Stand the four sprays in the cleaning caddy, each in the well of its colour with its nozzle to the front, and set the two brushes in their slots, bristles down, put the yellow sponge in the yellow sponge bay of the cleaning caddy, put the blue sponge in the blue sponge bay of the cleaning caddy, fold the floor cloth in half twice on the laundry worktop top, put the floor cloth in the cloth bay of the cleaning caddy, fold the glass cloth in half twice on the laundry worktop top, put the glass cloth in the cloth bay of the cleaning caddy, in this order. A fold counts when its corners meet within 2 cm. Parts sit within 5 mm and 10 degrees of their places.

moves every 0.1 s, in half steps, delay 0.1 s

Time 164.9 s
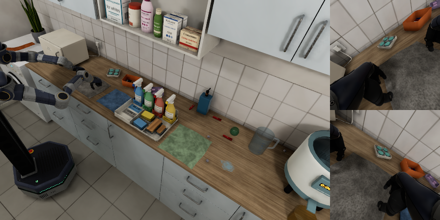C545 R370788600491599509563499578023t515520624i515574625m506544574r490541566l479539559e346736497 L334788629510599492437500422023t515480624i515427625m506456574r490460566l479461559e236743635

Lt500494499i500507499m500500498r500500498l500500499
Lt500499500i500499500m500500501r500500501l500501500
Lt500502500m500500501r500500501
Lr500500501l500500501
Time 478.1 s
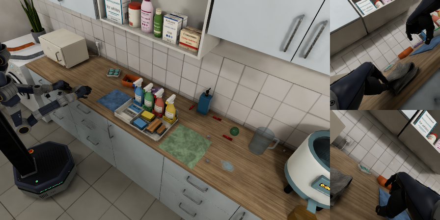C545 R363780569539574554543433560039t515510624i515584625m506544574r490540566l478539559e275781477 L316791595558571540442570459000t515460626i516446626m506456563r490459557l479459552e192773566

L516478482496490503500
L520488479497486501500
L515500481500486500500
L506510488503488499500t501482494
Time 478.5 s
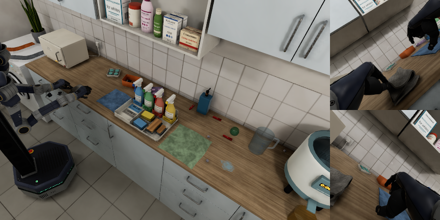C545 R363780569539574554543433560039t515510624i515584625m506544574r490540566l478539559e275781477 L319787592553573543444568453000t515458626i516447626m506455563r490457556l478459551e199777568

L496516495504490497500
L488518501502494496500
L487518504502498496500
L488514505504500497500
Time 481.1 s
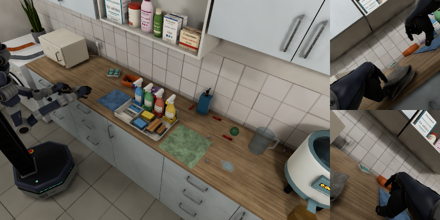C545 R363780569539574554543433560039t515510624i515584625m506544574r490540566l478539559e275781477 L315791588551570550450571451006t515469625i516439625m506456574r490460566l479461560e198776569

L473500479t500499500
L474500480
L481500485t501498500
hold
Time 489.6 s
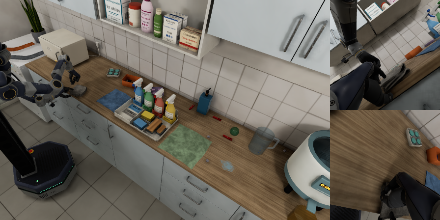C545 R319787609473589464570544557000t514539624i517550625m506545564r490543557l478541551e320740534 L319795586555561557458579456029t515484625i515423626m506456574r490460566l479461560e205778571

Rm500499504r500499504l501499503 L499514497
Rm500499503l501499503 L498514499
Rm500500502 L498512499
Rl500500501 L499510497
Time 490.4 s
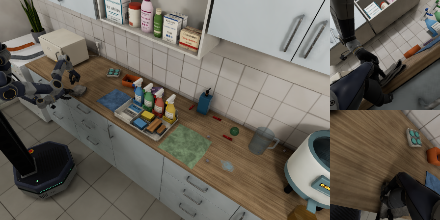C545 R319787608473589464570544557000t514538624i517549625m506544570r490541562l479540556e320740533 L319800585555561557458579456031t515484625i515420625m506456574r490460566l479461560e206779571

L490500488i500504500
L493498487i500505500
Ri501500500m500500499 L496492491
Rr500500499l500500499 L497486496i500505500
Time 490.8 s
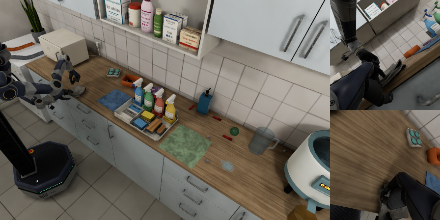C545 R319787608473589464570544557000t514538624i517549625m506544570r490541562l479540556e320740533 L317800583555561557458579456031t515484625i515421625m506456574r490460566l479461560e205778571

L497482501
Ri500501500m500500499 L498480504
L500486504501500498500i500501500
Li500498500
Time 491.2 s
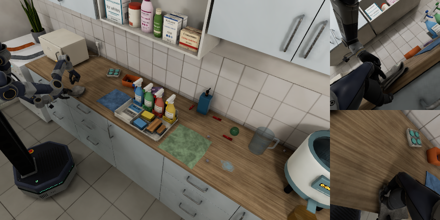C545 R319787608473589464570544557000t514538624i518549625m506544569r490541561l478540555e320740533 L317796583555561557458579456028t515484625i515425625m506456574r490460566l479461560e204778571

hold
L499498497
R499500497 Li500499500
R499510497 L502498501500496500500
R501520498 L505498503500494500500
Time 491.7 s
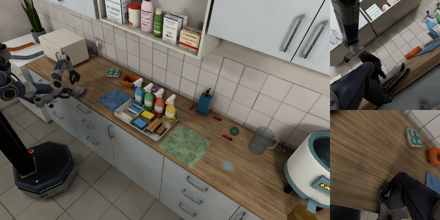C545 R319787608473589464570544557000t514538624i518549625m506544568r490541561l478540555e320740533 L317796584555561557458580456029t515484625i515423625m506456574r490460566l479461560e204778571

R502524496 L508496506
R500522496 L510494507500498500500
R500520496 L506492505
R502516496t500504499 L502492501
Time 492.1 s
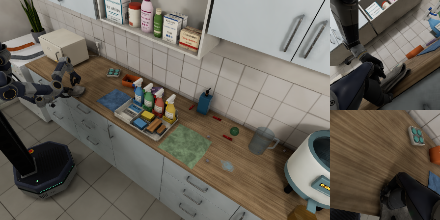C545 R320792608473589464570544557000t514538624i518549625m506544568r490541561l478540555e319741533 L319795585553561559459579455029t515484625i515423625m506456574r490460566l479461560e207779571

R502514496t501506498i501497498 L498492499
R502512496t501512496i501492496m500500499r500501499l501501499 L498492499
R500506496t502515495i502490495m500500497r500501497l501501498 L500488500
L500484500
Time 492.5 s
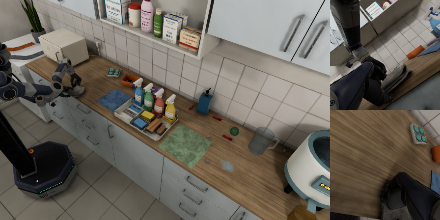C545 R320795608473589464570544557000t514537624i519547624m506544568r490541561l478540555e319743532 L319794586553561559460579455029t515484625i515423625m506456574r490460566l479461560e207779571

Ri500491496m500500497r500501497l500501498 L500482500
Ri497493496m500501498r500501497l500501498 L501484503
Rt503512497m500501498 L501486503
Ri497492496m500501498 L501490503
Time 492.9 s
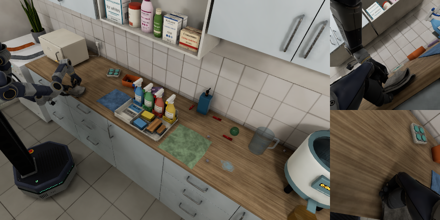C545 R320796608473589464570544557000t513542623i523545624m506544565r490542558l478541553e319743532 L319790586553561559460579455029t515484625i515423625m506456574r490460566l479461560e207779571

Ri499490495l500500499
Rt506511497i500489495 L500498500
hold
hold
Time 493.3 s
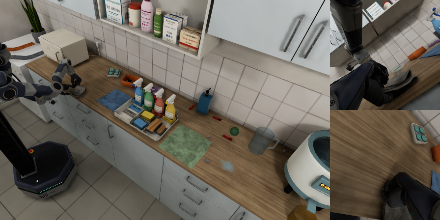C545 R320795608473589464570544557000t509544623i518547624m506545563r490543556l478542551e319743532 L320789587553561559460579455029t515484625i515423625m506456574r490460566l479461560e207779571

R499502497
hold
R501504498 L500496500
L500492504
R498502499 L502492514
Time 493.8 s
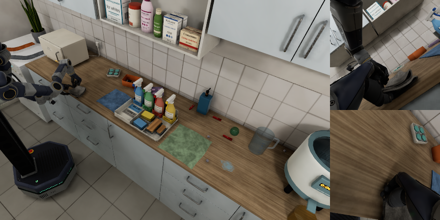C545 R320796608473589464570544557000t509544623i519546624m506545563r490543556l478542551e319743532 L320789587553561559460579455029t515484625i515423625m506456574r490460566l479461560e207779571

L505496521
L508500524
R499502497 L509504523
L505510516
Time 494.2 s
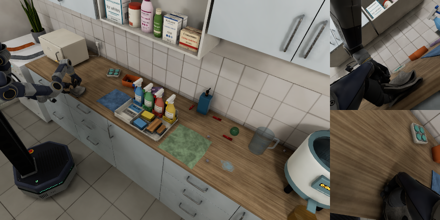C545 R320796608473589464570544557000t509544623i519546624m506545563r490543556l478542551e319743532 L321788592553561559460579455029t515484625i515423625m506456574r490460566l479461560e206779570

L503512508
L502508501
L501504498
L499504497
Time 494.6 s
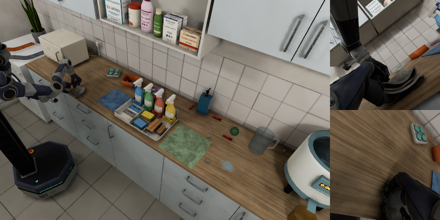C545 R320796608473589464570544557000t509544623i519546624m506545563r490543556l478542551e319743532 L322790594553561559460579455028t515483625i515423625m506456574r490460566l479461560e207779570

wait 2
Lt501502500
Lt501503500
hold
L501502498t501504500
L500502496
L499502493t501505500
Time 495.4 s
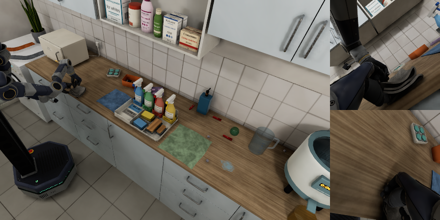C545 R320796608473589464570544557000t509544623i519546624m506545563r490543556l478542551e319743532 L322791594553561559460579455027t515481624i515423625m506456574r490460566l479461560e207779570

L498502487
L496500482t501506500
L497500480t501507500
L499500481
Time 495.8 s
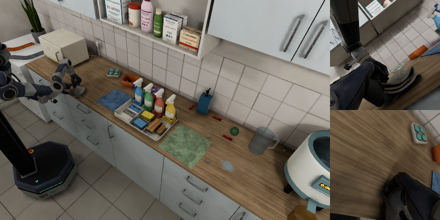C545 R320796608473589464570544557000t509544623i519546624m506545563r490543556l478542551e319743532 L321791592553561559460580455027t515481624i515423625m506456574r490460566l479461560e207779570

L498500487t501507501
Lt501507501
hold
Lt501508501
L500502496
L499502493
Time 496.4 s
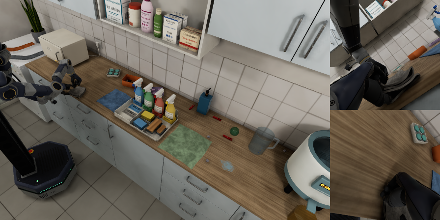C545 R320796608473589464570544557000t509544623i519546624m506545563r490543556l478542551e319743532 L321790590553561559460580455028t515482624i515423625m506456574r490460566l479461560e207779570

L497502489
L496502487t501509500
L496500482
L494500477
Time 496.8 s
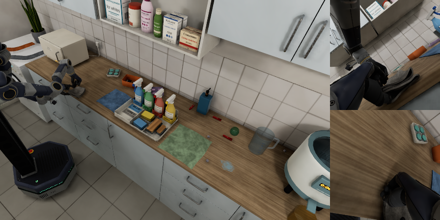C545 R320796608473589464570544557000t509544623i519546624m506545563r490543556l478542551e319743532 L321790588553561559460580455028t515483624i515423625m506456574r490460566l479461560e207779571

L492500473
L487502473
L485502472t500497500
L480504474t499494500
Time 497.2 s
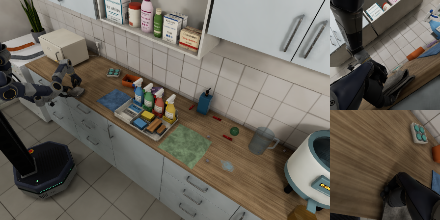C545 R320796608473589464570544557000t509544623i519546624m506545563r490543556l478542551e319743532 L318791583553561559459579455036t516491624i515423625m506456574r490460566l479461560e207779571

L475504478t499494500
L471500487t499496500
L467496494t500498500
L469496499
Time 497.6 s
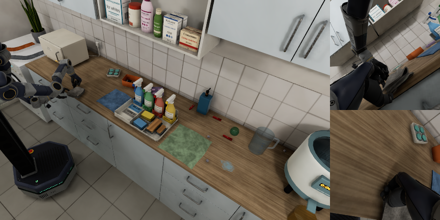C545 R320796608473589464570544557000t509544623i519546624m506545563r490543556l478542551e319743532 L313791579553561559460579455030t515485624i515423625m506456574r490460566l479461560e205778572

L476496503
L486496502
hold
hold
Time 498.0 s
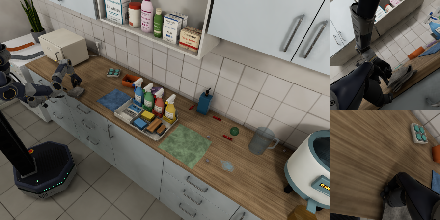C545 R320796608473589464570544557000t509544623i519546624m506545563r490543556l478542551e319743532 L308791579553561559460579455029t515484624i515423625m506456574r490460566l479461560e199777572

hold
L497502501t500492500i500508500
L494504503499502502500t500488500i500512500
L488504505499506502500t500488500i500512500
L487502507499506502500t500490500i500506500
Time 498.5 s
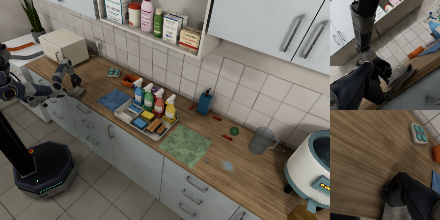C545 R320796608473589464570544557000t509544623i519546624m506545563r490543556l478542551e319743532 L308791580553561558458579455017t515476625i515431626m506456574r490460566l479461560e198776572

L486504509499506502500t500496500i500505500
L488504510499506502500t500500499i500502500
L493504510497504501500t500496499i501507499m500500499r500500499l500500499
L497504510497502501500t500501500i500501500m500500501r500501500l501500500
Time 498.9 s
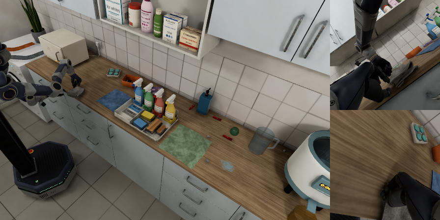C545 R320796608473589464570544557000t509544623i519546624m506545563r490543556l478542551e319743532 L305792582555563555455578456009t515470624i515437626m506456574r490460566l479461560e192774572

L503502508t500496500i501505499m500500499r500500499
L504502509t500500501i500498500m500500501r500500501l500500501
L505502507
L506502505t500501500
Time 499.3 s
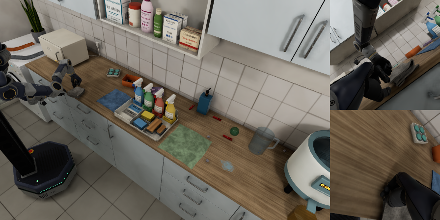C545 R320796608473589464570544557000t509544623i519546624m506545563r490543556l478542551e319743532 L306793585555563554455577455005t515468624i516440625m506456574r490460566l479461560e191773571

L504500505
L505500507
L510500512
L515500515
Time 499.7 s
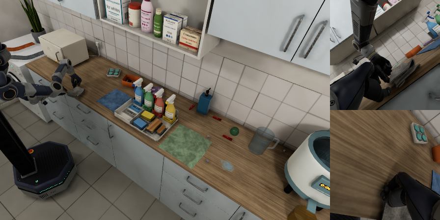C545 R320796608473589464570544557000t509544623i519546624m506545563r490543556l478542551e319743532 L307793586555563554455577455006t515469624i516438625m506456575r490460566l478461560e192773571

L515496510
L513492505
L511488501
L507486499
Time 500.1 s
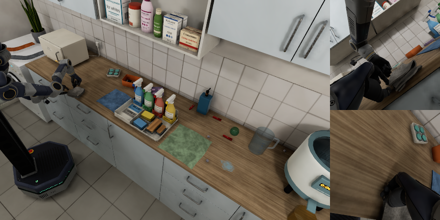C545 R320796608473589464570544557000t509544623i519546624m506545563r490543556l478542551e319743532 L310792589555563554455577455006t515469624i516438625m506456575r490460566l478461560e194774571

L506488497
L506492497
L505496498
L504498497
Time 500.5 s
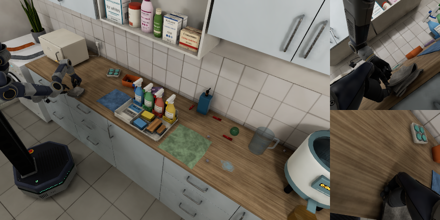C545 R320796608473589464570544557000t509544623i519546624m506545563r490543556l478542551e319743532 L312790589555563554455577455006t515469624i516438625m506456575r490460566l478461560e195775571

hold
hold
hold
L504498497
L508496497
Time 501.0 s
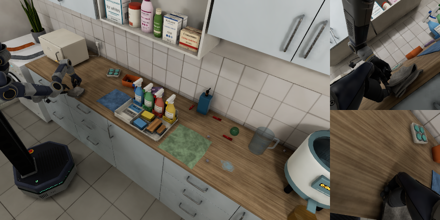C545 R320796608473589464570544557000t509544623i519546624m506545563r490543556l478542551e319743532 L313790588555563554455577455006t515469624i516438625m506456575r490460566l478461560e196775571

L508496497
L505498498
L503500499
hold
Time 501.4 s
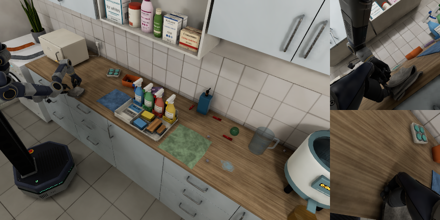C545 R320796608473589464570544557000t509544623i519546624m506545563r490543556l478542551e319743532 L314790588555563554455577455006t515469624i516438625m506456575r490460566l478461560e198776571

hold
Lt500496500i500503500
Lt500495500
Li500504500
Lt500496500i500504500
Lt500496500i501504500
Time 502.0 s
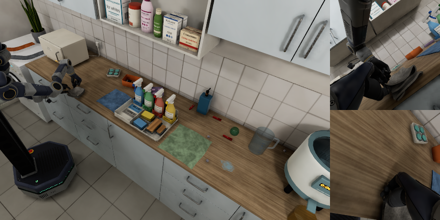C545 R320796608473589464570544557000t509544623i519546624m506545563r490543556l478542551e319743532 L314790588555563554455577455001t515465624i516441625m506456575r490460566l478461560e198776571

Lt500496500i501504500
Lt500496500i501504500
Lt500495500i500504500
Li500505500
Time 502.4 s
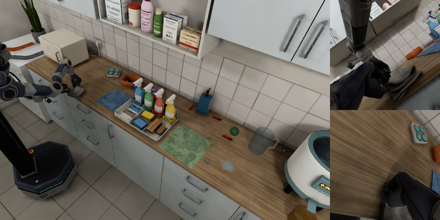C545 R320796608473589464570544557000t509544623i519546624m506545563r490543556l478542551e319743532 L314790588555563554455577455000t515462625i517444626m506456575r490460566l478461560e198776571

Lt500492499i501506499
Li501507498
Lt500494498i501505498
Lt500489496i501511496m500500498r500500498l501500498
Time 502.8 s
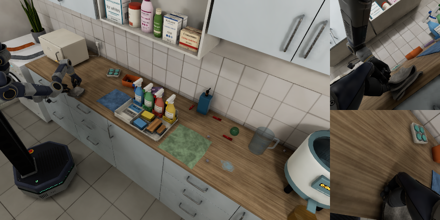C545 R320796608473589464570544557000t509544623i519546624m506545563r490543556l478542551e319743532 L314790588555563554455577455000t515461626i516445627m506456575r490460566l478461560e198776571

Lt501485494i503516494m500500497r500500497l501500497
Lt501483494i503518494m500500497
Li503517494m500500497r500500497l501500497
Lm500500497r500500497
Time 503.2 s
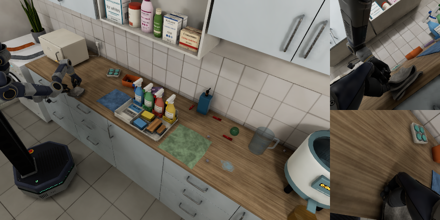C545 R320796608473589464570544557000t509544623i519546624m506545563r490543556l478542551e319743532 L314790588555563554455577455000t516461625i517446626m506456572r490460564l479461558e198776571

Lm500500497l501500497
Lm500500497r500500497
Lm500500497l500500498
Lm500500497r500499497l500500498
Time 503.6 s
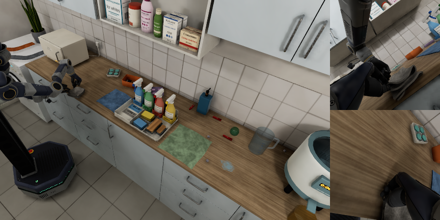C545 R320796608473589464570544557000t509544623i519546624m506545563r490543556l478542551e319743532 L314790588555563554455577455000t515461626i517447626m506456568r490460561l480461555e198776571

L499498497m500500497l500499498
L498490499m500500497r500499498
L499484502r499499498l500499499
L501480498500498500500m500499498l500499499
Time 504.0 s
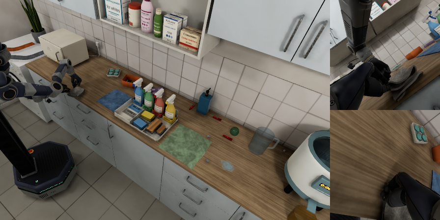C545 R320796608473589464570544557000t509544623i519546624m506545563r490543556l478542551e319743532 L314789588555563554455577456000t515461626i517447626m507456565r491459558l479460552e198776571

L505478491500496500500r499499499
L509486482500492500500r500499499l500499499
L516494474502488501500r500498499
L519500472502488501500
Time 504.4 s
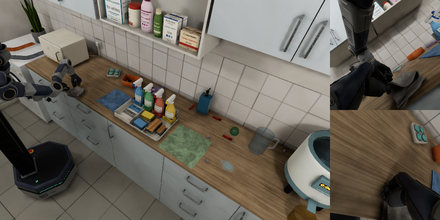C545 R320796608473589464570544557000t509544623i519546624m506545563r490543556l478542551e319743532 L315785587553564556456577454000t515461626i517447626m507455563r490458556l479459551e201777571

L518506473500490500500
L507512481500494500500
L494516490500496500500
L488518496
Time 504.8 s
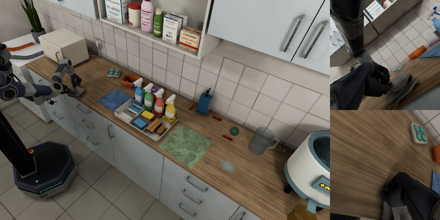C545 R320796608473589464570544557000t509544623i519546624m506545563r490543556l478542551e319743532 L318787582549563560460577451000t515461625i517447626m507455563r490457556l478459551e211780572

L487516500
L487514502
L490510502
L495506502
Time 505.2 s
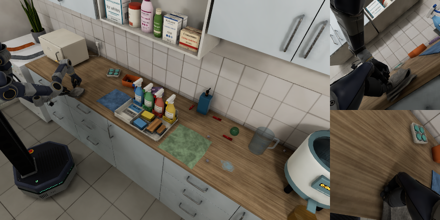C545 R320796608473589464570544557000t509544623i519546624m506545563r490543556l478542551e319743532 L316790582549563560460578451000t515461626i517448626m507455563r490457556l478459551e209779572

hold
hold
hold
hold
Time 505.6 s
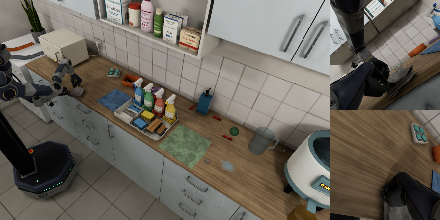C545 R320796608473589464570544557000t509544623i519545624m506545563r490543556l478542551e319743532 L315791583548563560460577451000t516461626i517447626m507455563r490457556l478459551e208779572

Lt501484494i502513495m500500501r500500501l500500501
Lt500493497i501505498m500501505r500501502
L499500497t499502498i499495499m500501509r500501505l501502505
Lt500506499i499492500m500499508r500502505l501502508
Li499492499m500500506r500501504
Lt500505500m500501503
